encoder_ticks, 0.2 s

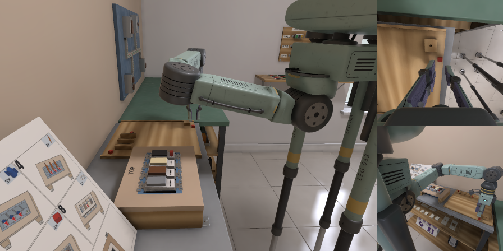R joints 2 101 81 114 77 94 159, 443 -383 66, 0 0 -100, -99 11 0, 22. Torso joints 590. Base. Camera 700 553 405, -23 -90 -37, -97 23 2
2074,3191,2969,3344,2923,3116,3856,22,590,0,0,2048

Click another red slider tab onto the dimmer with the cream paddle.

2074,3180,2986,3349,2940,3105,3855,22,590,0,0,2048
